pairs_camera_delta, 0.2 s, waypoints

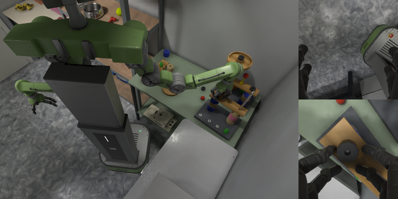R 453 -22 1164, 3 54 84, 99 -13 5, 43, tips 18 -29 146, 18 30 147, -18 19 144, -18 -19 144. L -755 55 1301, 3 54 84, 91 -36 19, 126, tips 18 74 147, 18 -74 147, -18 -74 147, -18 74 147. Base. Camera 1942, -3 -54 -84

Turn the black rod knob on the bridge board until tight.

R: position x=+8 y=-3 z=+2 rotation rx=-0.9 ry=-16.0 rz=-24.8 grip=-1 thumb thumb_x=+0 thumb_y=+1 thumb_z=+0 index index_x=+0 index_y=-1 index_z=-1 middle middle_x=+0 middle_y=+8 middle_z=+2 ring ring_x=+0 ring_y=-8 ring_z=+2 | L: position x=+0 y=+0 z=+0 | base forward=+0 left=+0 turn_left=+0.0
